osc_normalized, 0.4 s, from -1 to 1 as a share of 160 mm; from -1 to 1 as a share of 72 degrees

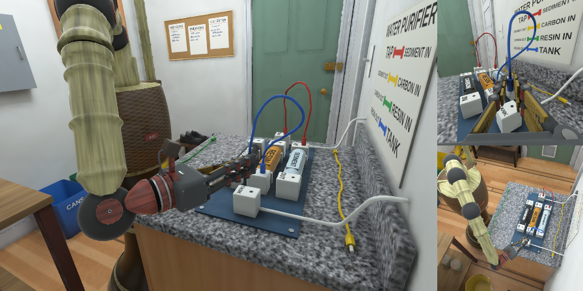R 702 -92 141, 26 97 -2, 97 -26 2, 14. Base. Camera 955 -459 357, -62 70 -36, 76 64 -6

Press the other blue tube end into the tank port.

[0.007, 0.009, -0.102, 0.012, -0.002, 0.000, 1.00, 0.000, 0.000, 0.000]
